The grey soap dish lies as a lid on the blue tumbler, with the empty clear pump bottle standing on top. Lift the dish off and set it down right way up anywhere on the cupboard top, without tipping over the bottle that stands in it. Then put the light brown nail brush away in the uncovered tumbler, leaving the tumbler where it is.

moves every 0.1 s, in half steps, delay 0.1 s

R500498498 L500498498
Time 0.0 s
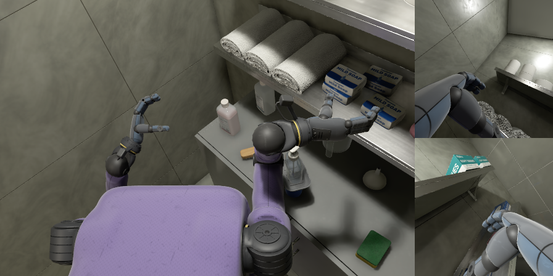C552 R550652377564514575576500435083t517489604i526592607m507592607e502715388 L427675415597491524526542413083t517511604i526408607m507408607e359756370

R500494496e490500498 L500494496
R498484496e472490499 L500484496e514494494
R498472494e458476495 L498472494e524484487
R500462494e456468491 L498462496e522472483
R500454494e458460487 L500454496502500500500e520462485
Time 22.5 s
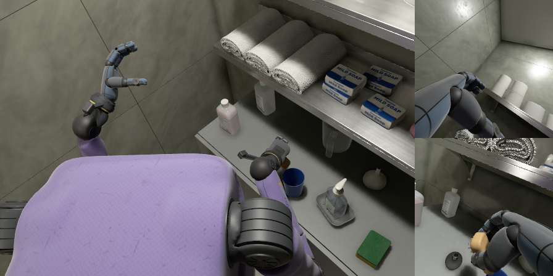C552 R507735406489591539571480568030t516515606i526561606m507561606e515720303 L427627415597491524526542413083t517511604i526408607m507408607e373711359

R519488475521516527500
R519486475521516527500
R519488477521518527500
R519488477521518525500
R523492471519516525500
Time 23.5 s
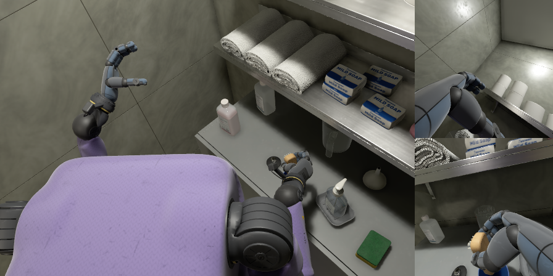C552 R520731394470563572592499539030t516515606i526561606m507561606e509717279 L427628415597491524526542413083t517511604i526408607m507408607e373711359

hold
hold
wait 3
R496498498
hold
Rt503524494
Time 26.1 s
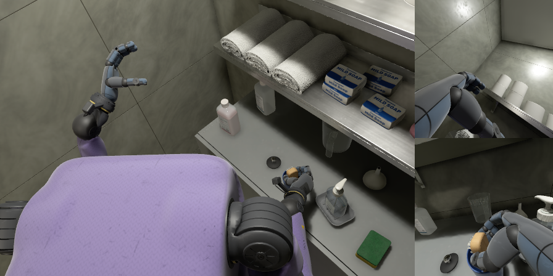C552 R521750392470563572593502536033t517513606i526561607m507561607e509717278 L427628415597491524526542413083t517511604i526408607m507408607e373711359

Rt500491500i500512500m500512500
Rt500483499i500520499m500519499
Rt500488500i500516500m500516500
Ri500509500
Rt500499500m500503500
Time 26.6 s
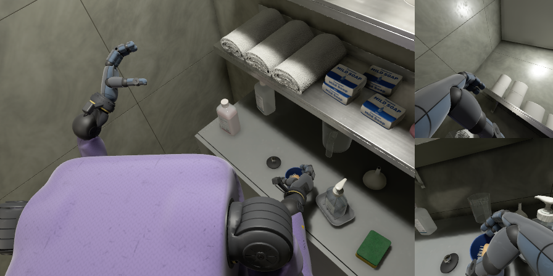C552 R521750392470563572593502536066t517499606i526580607m507580607e509717278 L427628415597491524526542413083t517511604i526408607m507408607e373711359

Rt500501500
hold
hold
R500496498
R500494498
R498482492
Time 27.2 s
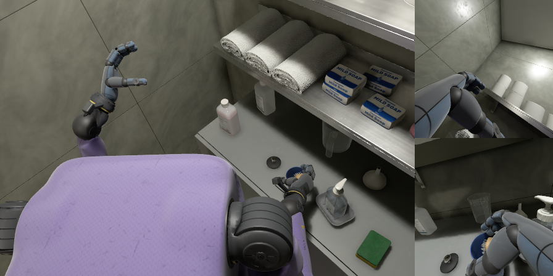C552 R521750392470563572593502536066t517499606i526581607m507581607e510717278 L427628415597491524526542413083t517511604i526408607m507408607e373711359

R494466484
R477454475
R451448463e481488467
R433452460e483486463
R429460460e491486468
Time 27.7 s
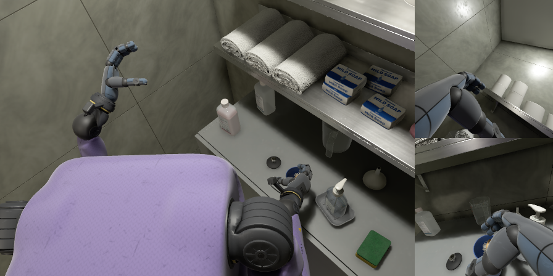C552 R518743388470563572593502536066t517499606i526581607m507581607e508715273 L427628415597491524526542413083t517511604i526408607m507408607e373711359

R439470468e493488476
R455478475e496492484
R472486485e500496492
hold
hold
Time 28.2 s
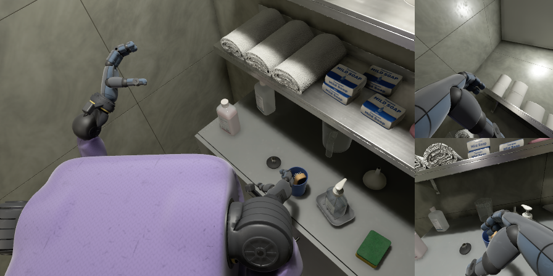C552 R502734380471563572593502536066t517499606i526581607m507581607e506712267 L427628415597491524526542413083t517511604i526408607m507408607e373711359

hold
hold
hold
hold
hold
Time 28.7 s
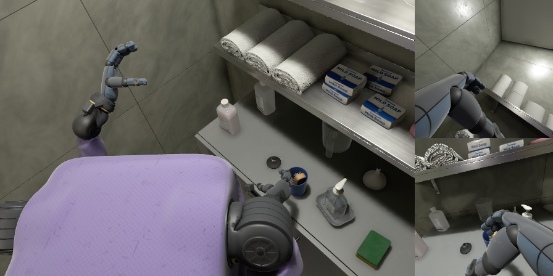C552 R502734380470563572593502536066t517499606i526581607m507581607e506712267 L427628415597491524526542413083t517511604i526408607m507408607e373711359

hold
hold
hold
hold
hold
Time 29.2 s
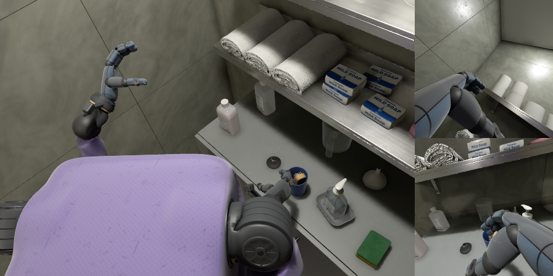C552 R502734380470563572593502536066t517499606i526581607m507581607e506712267 L427628415597491524526542413083t517511604i526408607m507408607e373711359

done
